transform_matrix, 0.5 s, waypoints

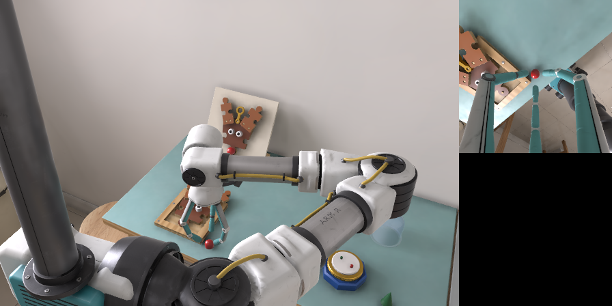R 405 -39 861, 0 0 -100, -99 -12 0, 37, tips 0 -25 200, 21 12 199, -21 12 200. Camera -223 -326 1671, 74 27 -62, 33 -94 -1
matrix: 0.120 -0.993 -0.001 0.405 -0.993 -0.120 0.003 -0.039 -0.003 0.000 -1.000 0.861; gripper: 0.037; thumb: 0.000 -0.025 0.200; index: 0.021 0.012 0.199; middle: -0.021 0.012 0.200

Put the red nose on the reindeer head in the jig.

matrix: 0.120 -0.993 0.000 0.406 -0.993 -0.120 0.004 -0.039 -0.004 -0.001 -1.000 0.832; gripper: 0.036; index: 0.021 0.012 0.200; middle: -0.022 0.012 0.200
